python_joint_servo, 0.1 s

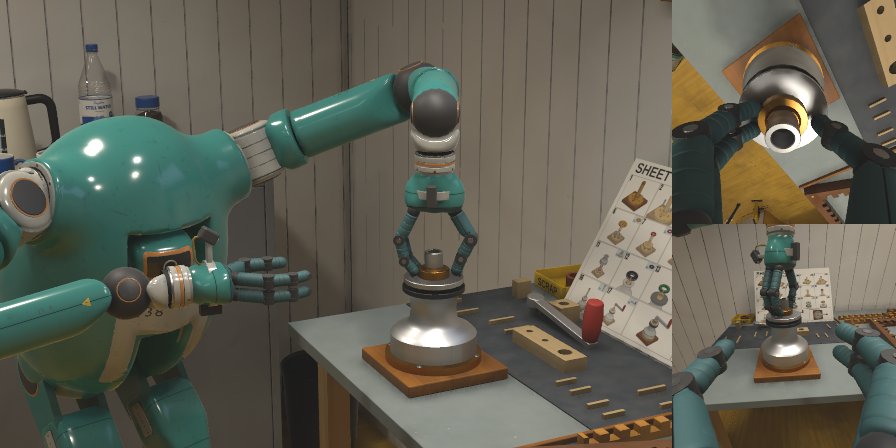R joints 60 67 -39 133 47 -10 115, 456 -2 189, 38 93 -1, 93 -38 1, 95, tips 0 -57 146, 12 56 146, -12 55 146. L joints 132 70 -93 91 -68 90 83, 542 216 171, 0 1 -100, 82 58 0, 47, tips 0 35 146, 12 -29 147, -12 -30 147. Torso joints 390. Base. Camera 1582 -924 659, -72 65 -26, 67 74 -2
right.servo_j([1.043, 1.172, -0.680, 2.329, 0.829, -0.177, 2.001])
right.gripper.move(0.095)
right.move_thumb(0.000, -0.057, 0.146)
right.move_index(0.012, 0.056, 0.146)
right.move_middle(-0.012, 0.055, 0.146)
left.servo_j([2.311, 1.215, -1.626, 1.591, -1.193, 1.566, 1.449])
left.gripper.move(0.047)
left.move_thumb(0.000, 0.035, 0.146)
left.move_index(0.012, -0.029, 0.147)
left.move_middle(-0.012, -0.030, 0.147)
torso.move(0.390)
base.move(0.000, 0.000, 0.000)

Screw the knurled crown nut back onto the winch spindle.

right.gripper.move(0.096)
right.move_thumb(0.000, -0.057, 0.145)
right.move_middle(-0.012, 0.056, 0.146)
left.gripper.move(0.041)
left.move_thumb(0.000, 0.029, 0.146)
left.move_middle(-0.012, -0.029, 0.147)
